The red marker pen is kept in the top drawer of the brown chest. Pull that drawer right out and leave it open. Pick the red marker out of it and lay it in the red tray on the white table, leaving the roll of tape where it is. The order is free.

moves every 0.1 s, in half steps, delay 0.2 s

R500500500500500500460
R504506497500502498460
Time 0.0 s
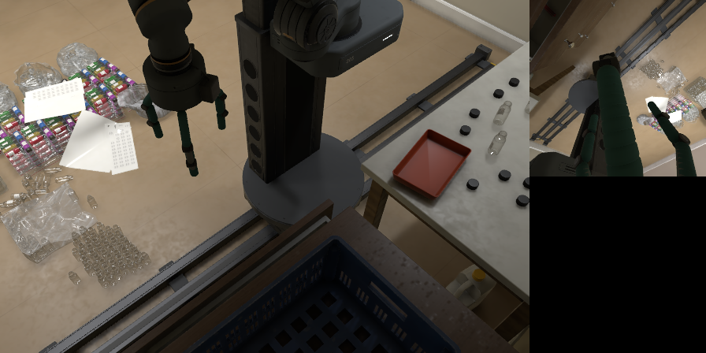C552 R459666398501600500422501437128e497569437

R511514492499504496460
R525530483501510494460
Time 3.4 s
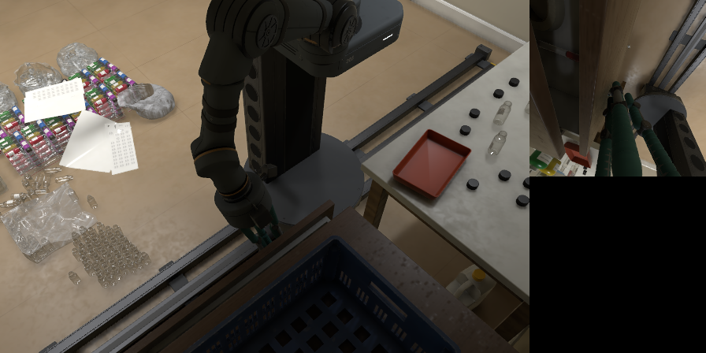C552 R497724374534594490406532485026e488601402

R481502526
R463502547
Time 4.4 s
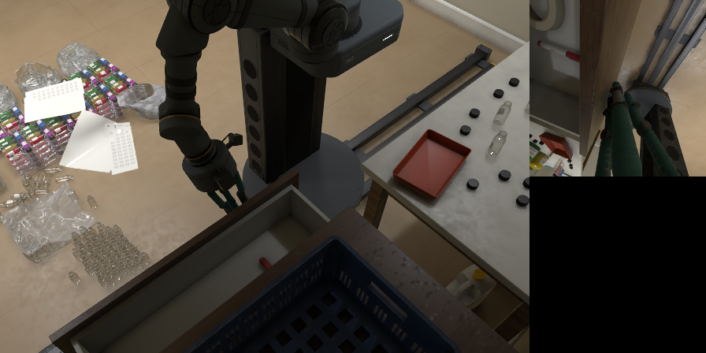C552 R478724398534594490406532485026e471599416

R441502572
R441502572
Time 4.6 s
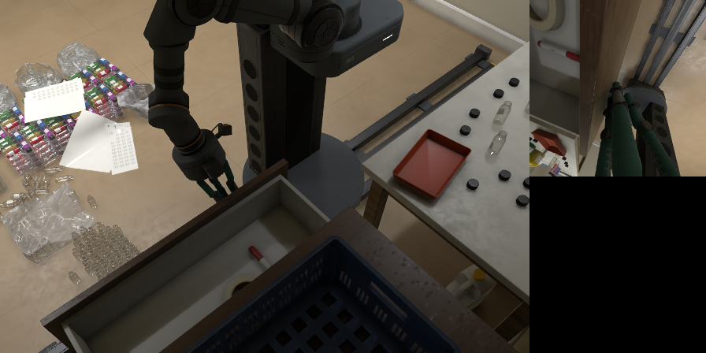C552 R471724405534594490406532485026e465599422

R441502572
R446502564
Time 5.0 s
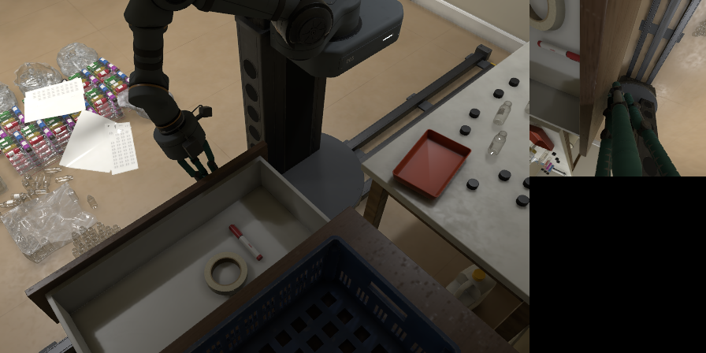C552 R460724420534594490406532485025e456599433

R466502542
R458502552
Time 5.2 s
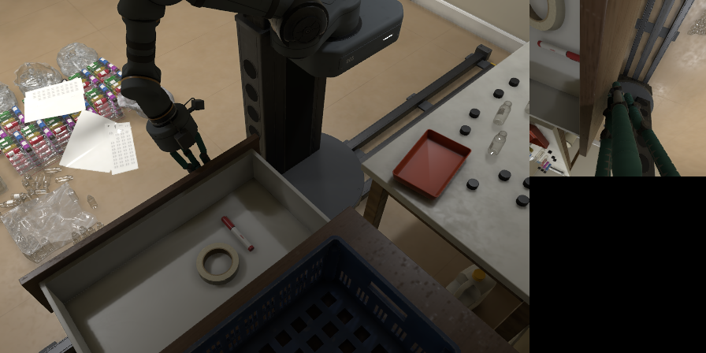C552 R456724424534593489407533485026e452600438

R450502562
R497498505500500500500 B500500500
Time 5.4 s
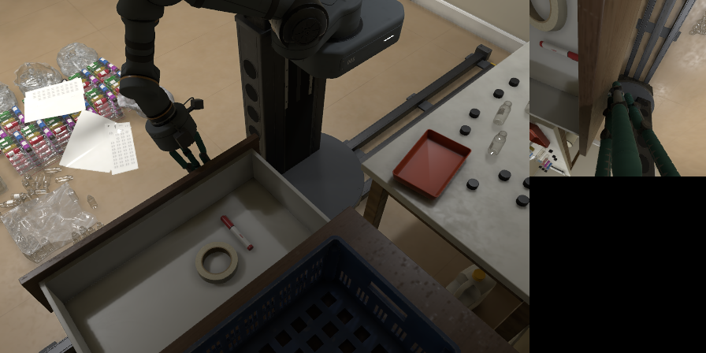C552 R456724424535593488407533485026e451600440

hold
hold
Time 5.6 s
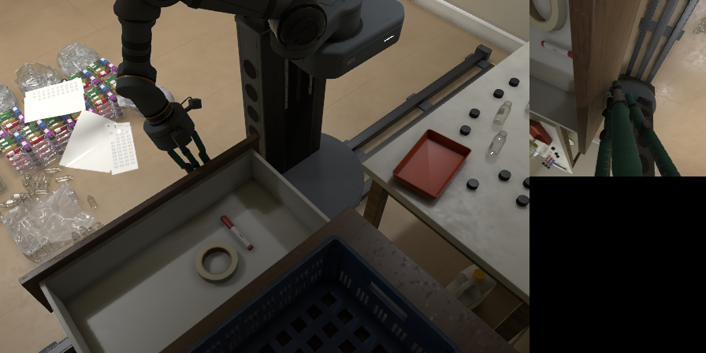C552 R456724424537592487408535485029e449601441

hold
hold
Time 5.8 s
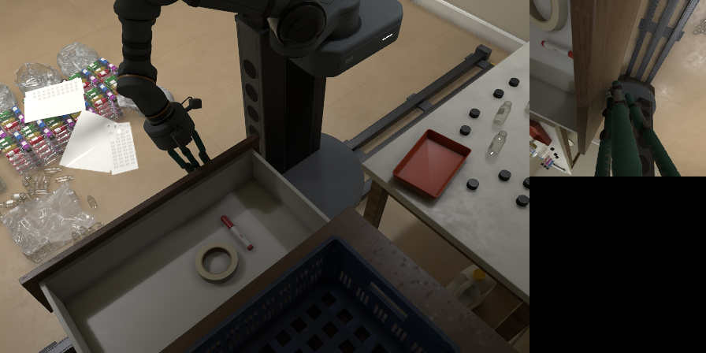C552 R456724424537592487408535485029e450601440

R495498507500500500522
R492496512
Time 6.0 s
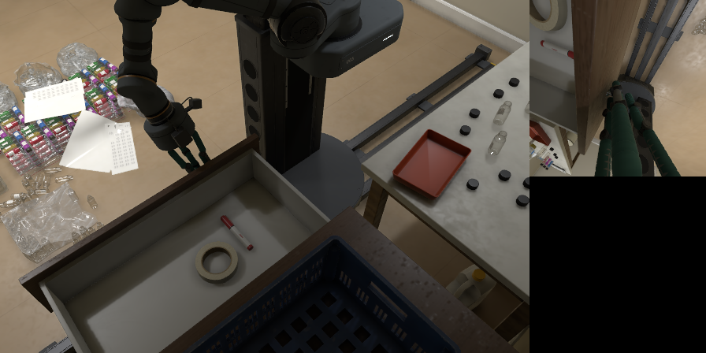C552 R456724424536592488407535485029e450601440

R488488513
R489476506500500502500
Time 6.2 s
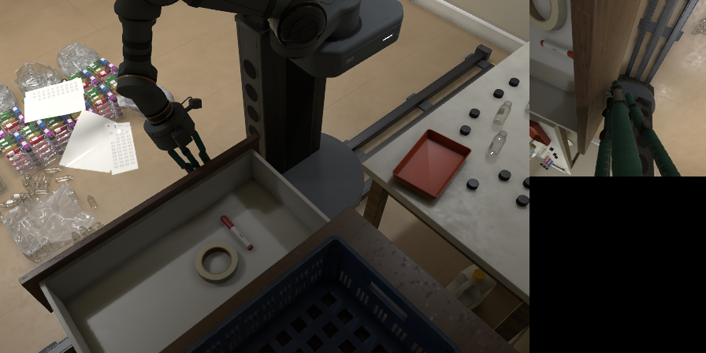C552 R455724425537592488407535485032e450601440

R486454503503502504500
R485432505503506504500
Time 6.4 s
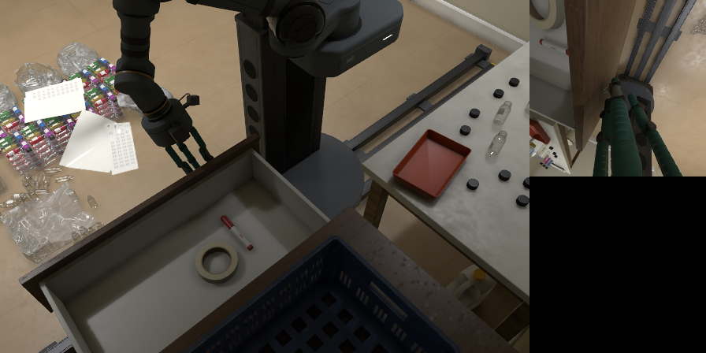C552 R454722426536592487407534485046e450600442

R491414506506514509500
R500408502509522514500
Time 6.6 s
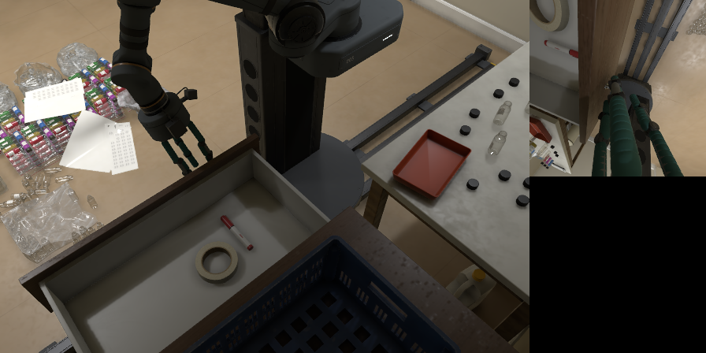C552 R452716426535593488407533486051e452596442

R517418482512524518500
R527438462514526518500
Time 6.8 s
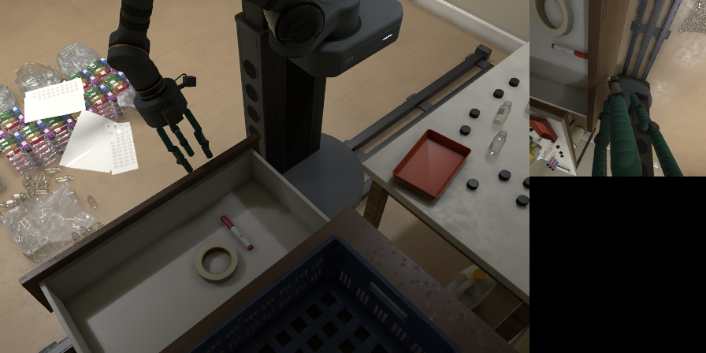C552 R451706427530595488405529493051e457589444

R538466439513526516500
R550492424512526516500
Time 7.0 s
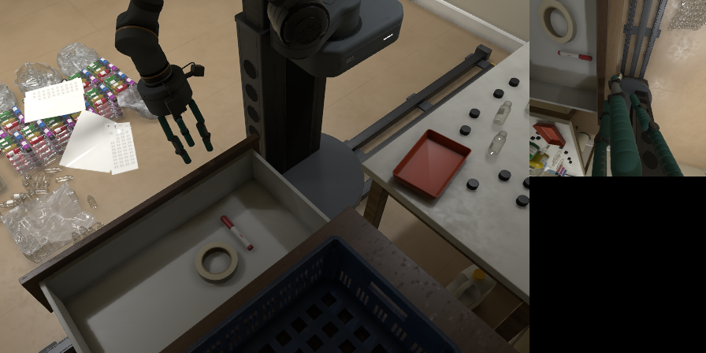C552 R454698425522597490403522503051e468580444

R554508417512526518500
R554514415512524518500
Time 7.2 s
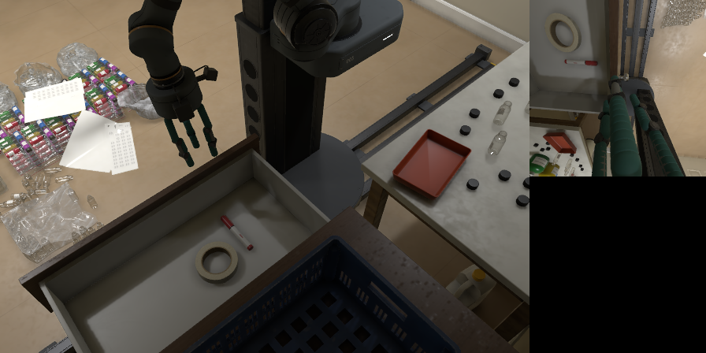C552 R458695418515599493402516514051e478576440

R549530422509522514500
R541548434507520513500
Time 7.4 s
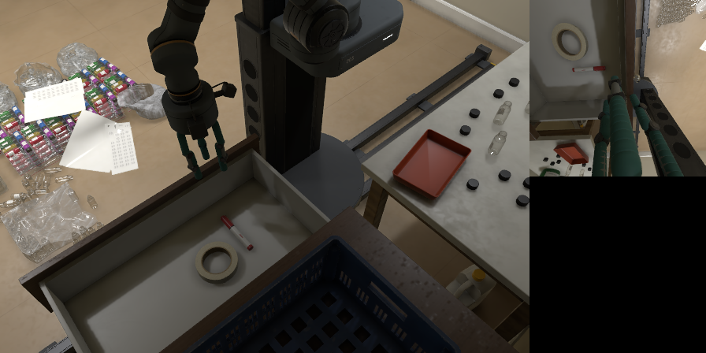C552 R464697409508600496403508523051e486576433

R529564453
R520568469
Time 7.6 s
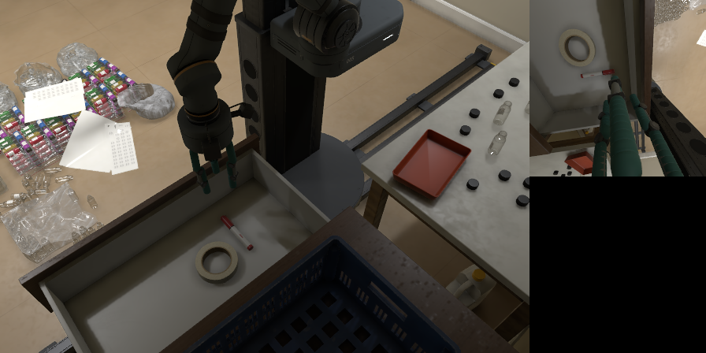C552 R469701401502600500405502531051e492578426

R509554486498502500500
R503532493
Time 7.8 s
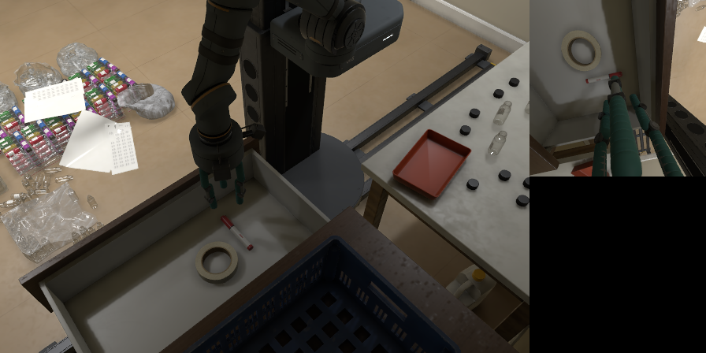C552 R472708396500600501406500534051e494582419

R502514498
hold
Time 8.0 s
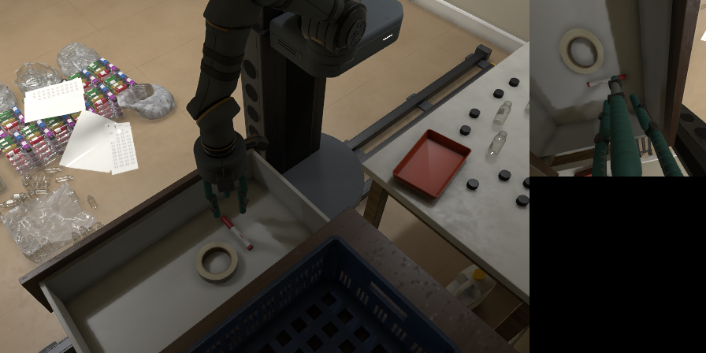C552 R473713395500600501406499534051e493587415

hold
hold
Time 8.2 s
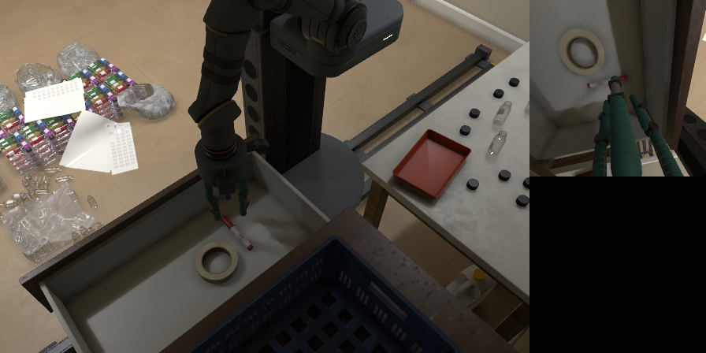C552 R473714395500600501406500534051e492588414

R500508500
R502520500
R506538499500502500500
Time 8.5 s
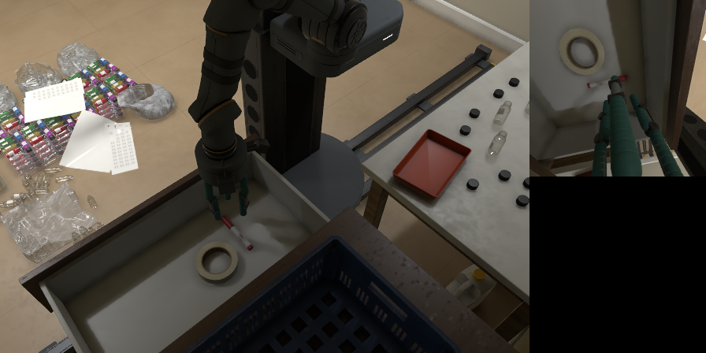C552 R473714395500600500406500534051e492588414

R505550497500504500500
R505550497500504500500
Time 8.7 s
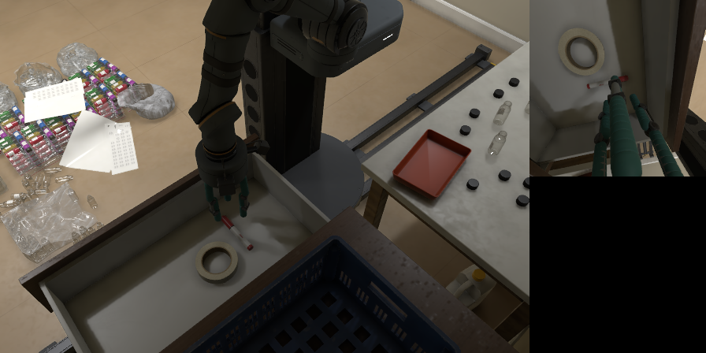C552 R473716395500600500406500534051e492589413

R504542499
R502536500498502500500
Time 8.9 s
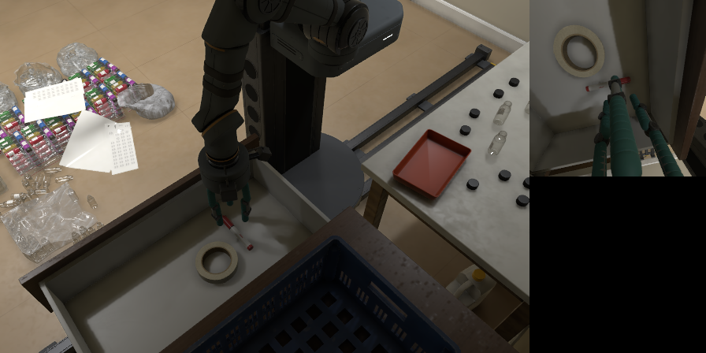C552 R474721395500600501407500536051e490593410

R502534500498502500460
R500528500500500500460
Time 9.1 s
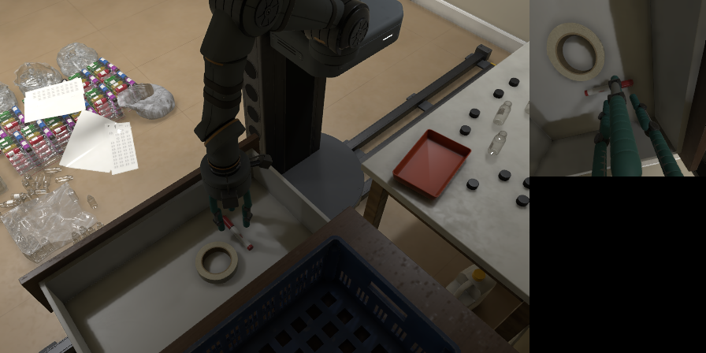C552 R474726394500600501407500537051e489597409

R500520500500500500460
R500510500500500500460
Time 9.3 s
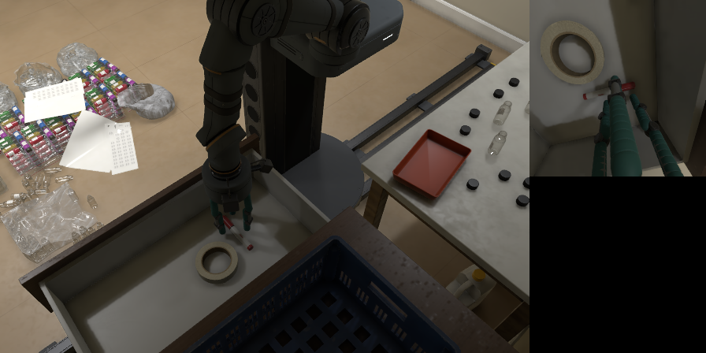C552 R474730394500600500407500537050e487600407

R500504500500500500464
hold
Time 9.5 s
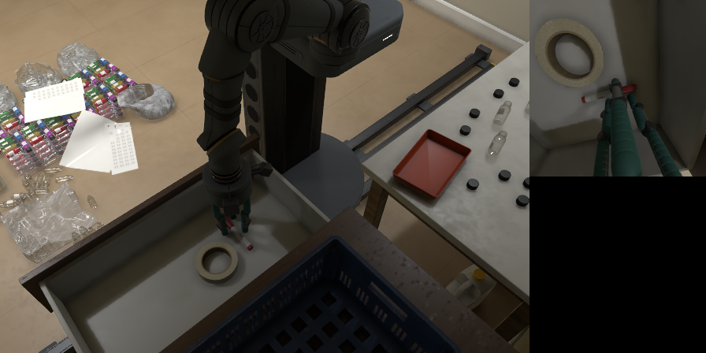C552 R474732394500600500407500537036e487602407

hold
hold
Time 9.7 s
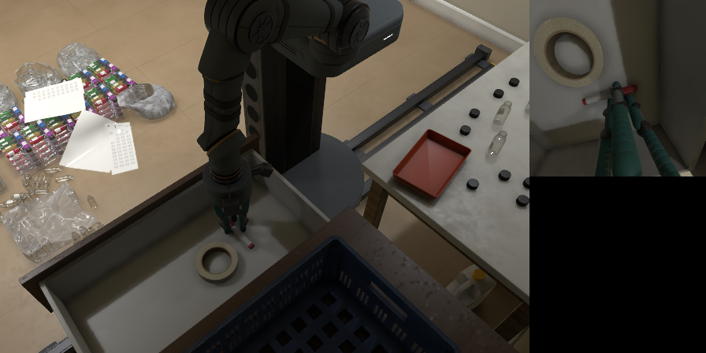C552 R474732395500600500407500537025e486602406

R501490496
R503476493500498500500
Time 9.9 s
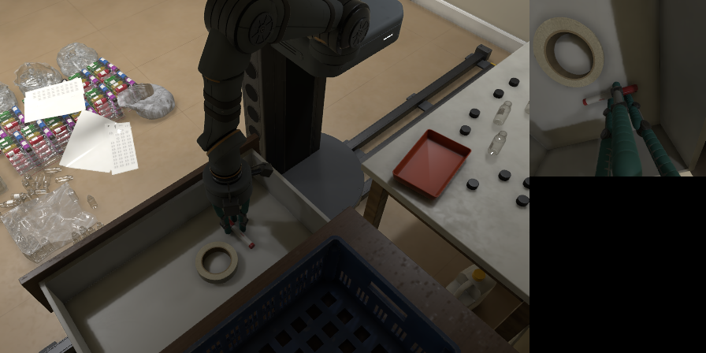C552 R474733395500600500407500537024e486602406

R511454492500494500500
R516436488500488500500
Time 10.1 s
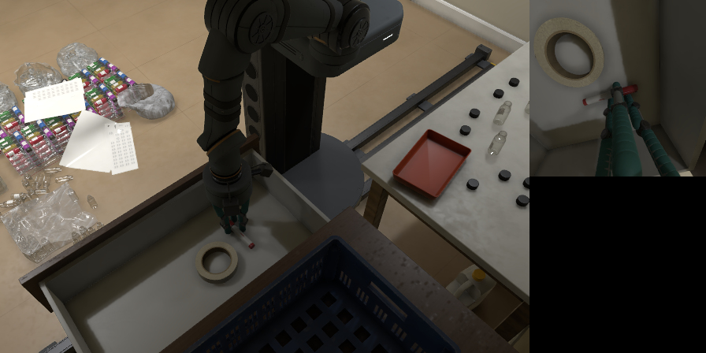C552 R474732394500600500407500537024e487602407

R525418484500480500500
R533406483500474500500
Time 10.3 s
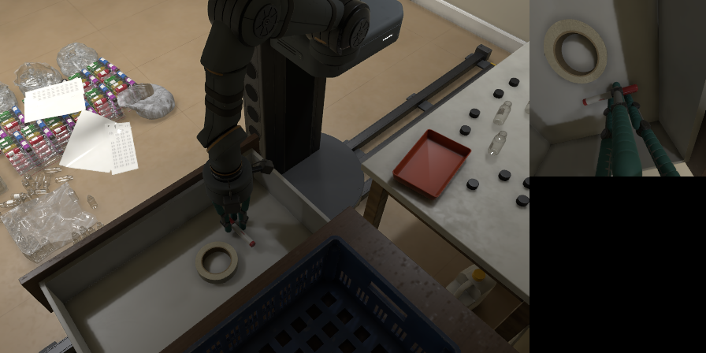C552 R475727393500600500407500535023e489598408

R547406490502470500500
R559416500502466500500
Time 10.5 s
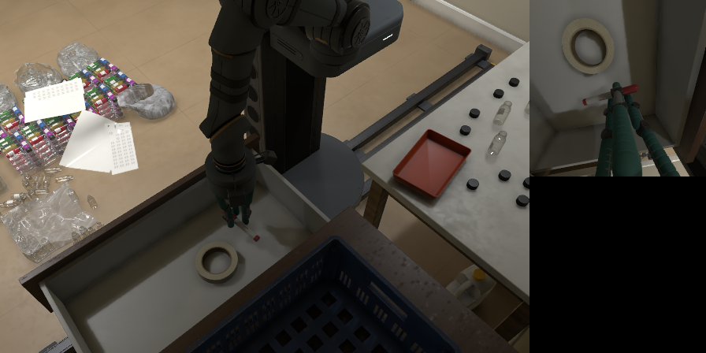C552 R478719392500600500404500529023e494591410

R575440519502466500500
R589464536502466498500
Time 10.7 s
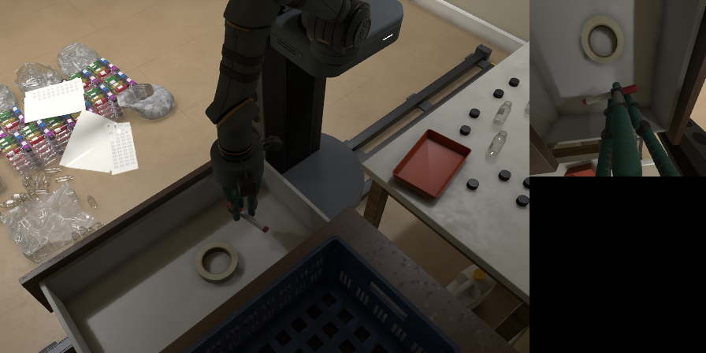C552 R482708390499600500402499518023e501583413

R596484547502468498500
R597496551502472500500
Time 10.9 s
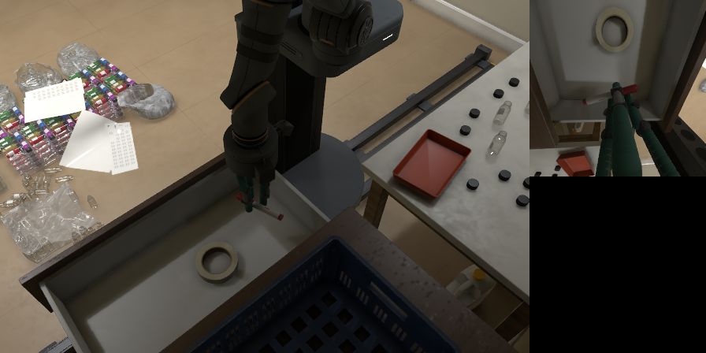C552 R490701392499600500400499505023e509577418

R595500552502472500500e569484526
R595500552502472500500e576488529
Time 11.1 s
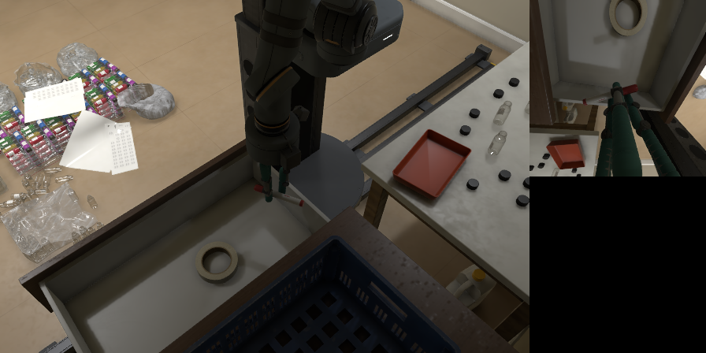C552 R500699397500600500400500493023e516574421

R592500550502474500500e583494534
R590500549502474500500e586498539
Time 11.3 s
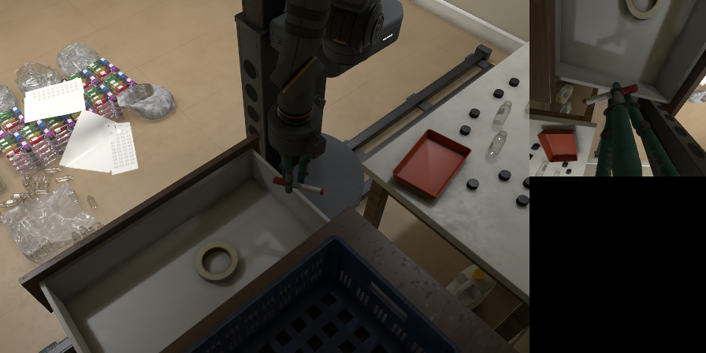C552 R510699402499600500402499483023e524572424

R591496546502474500500e588498549
R597492543502472500500e589496553
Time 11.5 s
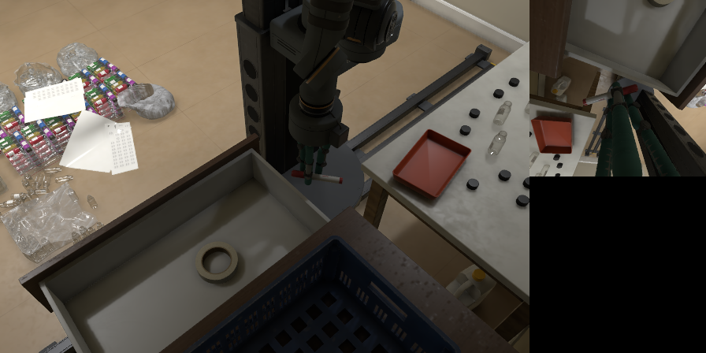C552 R520699408499600500404499473023e533571428

R600490540500472500500e585494556
R603486536500472500500e584494562
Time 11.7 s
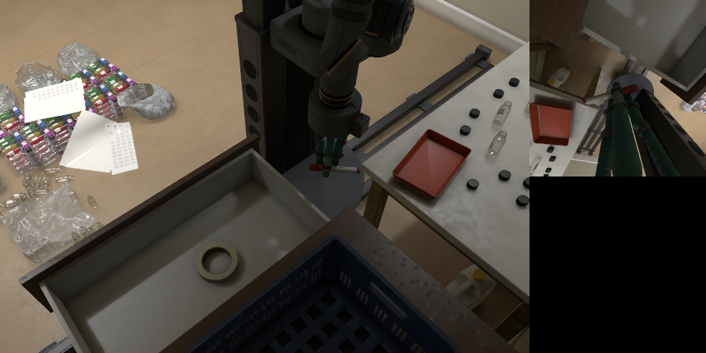C552 R530699413500600500407500464023e542571433

R604482529502470500500e581496563
R605478525502470500500e575496564
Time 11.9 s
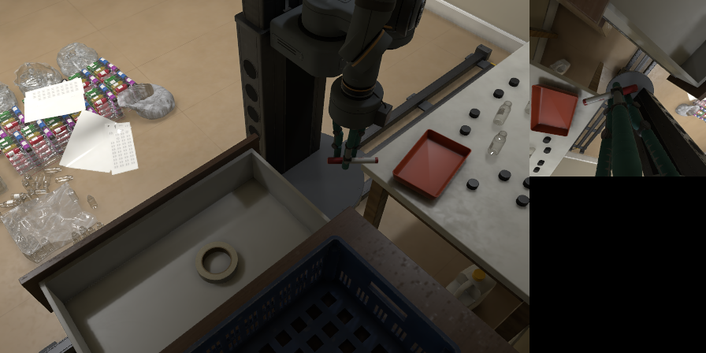C552 R541698417499600499411499454023e551570440

R606476521500472498500e567500566
R606476519500472498500e559500565
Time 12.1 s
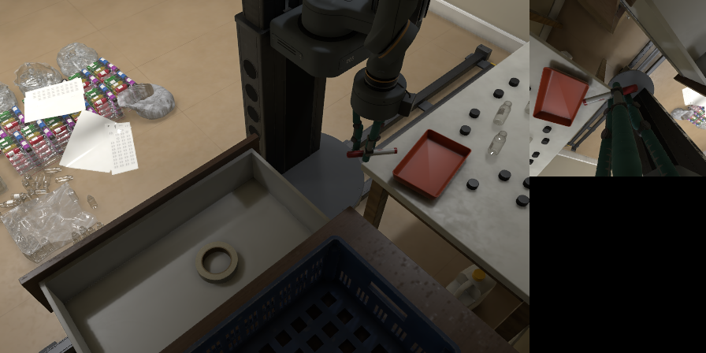C552 R552696421499600500417499445023e560569447

R606484519500470498500e551504551
R606496519500470498500e548508533
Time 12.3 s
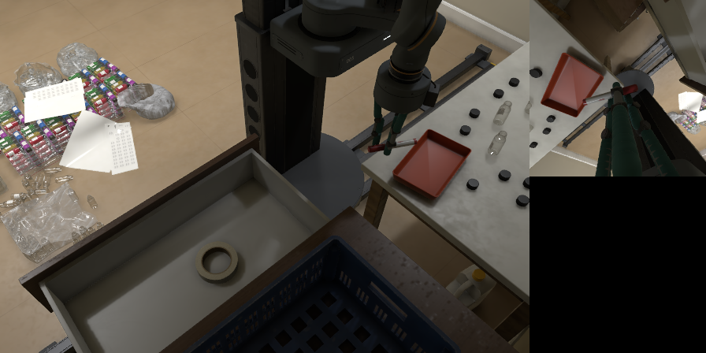C552 R563693423499600500423499436023e568569454

R594520519502480498500
R575544519
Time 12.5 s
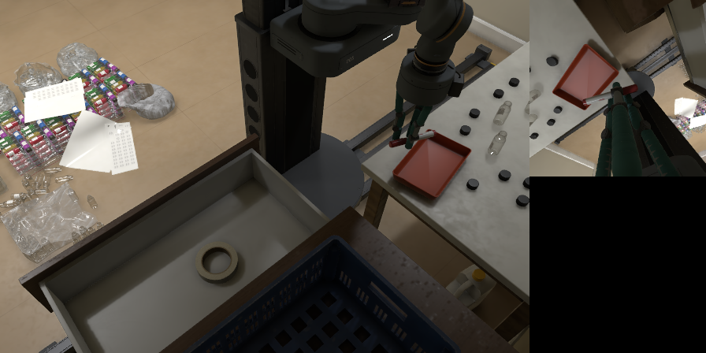C552 R574691425499600500431499428023e573570460

R550546512500498498500
R526534509
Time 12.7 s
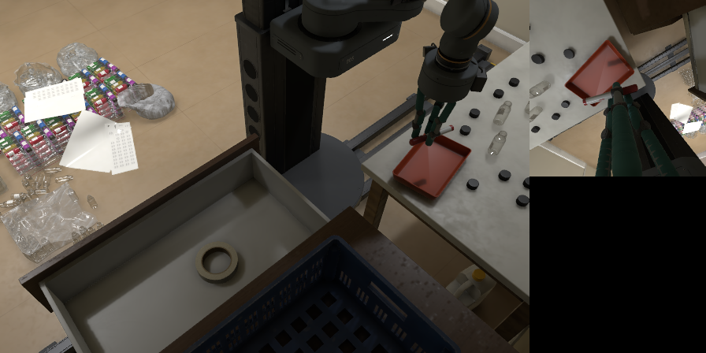C552 R585693427499600500437499422023e579571461

R511518504
hold
